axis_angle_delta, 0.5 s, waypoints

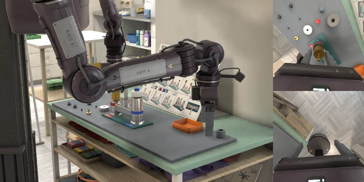R 477 -37 178, 0 0 -100, 0 -100 0, 110. L 159 565 126, 0 0 -100, 100 0 0, 46. Base. Camera 335 -1282 608, -5 97 -25, 100 4 -2

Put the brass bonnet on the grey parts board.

right position: 0.0 0.0 0.0
left position: 0.1 0.0 0.0; rotation: 0.00 0.00 -1.00 62.4; gripper: 2.4
base: 0.0 0.0 0.0
